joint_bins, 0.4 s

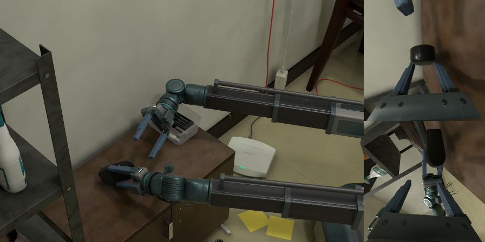R joints 13 150 197 84 -80 -145, 872 -127 523, 40 91 -11, -54 14 -83, 70. L joints -9 166 178 46 -37 40, 959 -73 448, 72 -55 -42, -35 23 -91, 51. Torso joints 60. Camera 794 1109 1817, -2 -72 -69, -100 2 1

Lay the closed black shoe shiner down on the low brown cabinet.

146 119 118 134 116 131 224 120 131 131 71 154 137 130 128
